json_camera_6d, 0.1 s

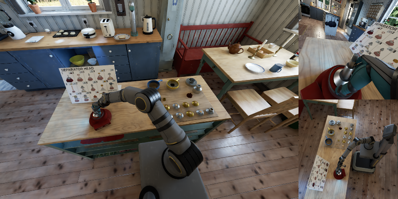R -388 95 731, -27 81 52, -78 -50 38, 41, tips 13 3 105, 13 75 106, 5 37 60. Base. Head -8 52. Camera 725, 0 -62 -79
{"arm": {"position": [-0.388, 0.095, 0.731], "rotation": [-0.569, 0.299, -0.766, -0.776, -0.503, 0.380], "gripper": 0.041, "thumb": [0.013, 0.003, 0.105], "index": [0.013, 0.075, 0.106], "middle": [0.005, 0.037, 0.060]}, "base": [0.000, 0.000, 0.000], "head": [-0.148, 0.908]}

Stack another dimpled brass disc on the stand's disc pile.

{"arm": {"position": [-0.382, 0.085, 0.723], "rotation": [-0.569, 0.298, -0.766, -0.776, -0.504, 0.380], "gripper": 0.048, "thumb": [0.014, -0.003, 0.104], "index": [0.013, 0.078, 0.105], "middle": [0.005, 0.037, 0.060]}, "base": [0.000, 0.000, 0.000], "head": [-0.148, 0.908]}
